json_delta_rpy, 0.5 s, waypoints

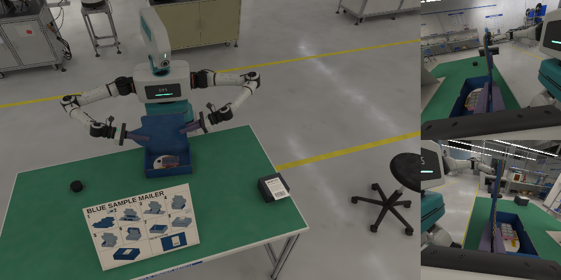R 401 -105 150, 1 94 -34, 100 0 2, 3. L 403 88 181, 1 -94 -34, -100 -1 0, 8. Base. Camera 1448 127 1182, -69 8 -72, 12 99 -1

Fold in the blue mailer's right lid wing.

{"right": {"position": {"x": 0.0, "y": -0.1, "z": 0.1}, "rotation": {"roll": 0.0, "pitch": -0.2, "yaw": 0.0}, "grip": 0.22}, "left": {"position": {"x": 0.0, "y": -0.1, "z": 0.0}, "rotation": {"roll": -0.1, "pitch": 0.1, "yaw": -0.9}, "grip": 0.05}}
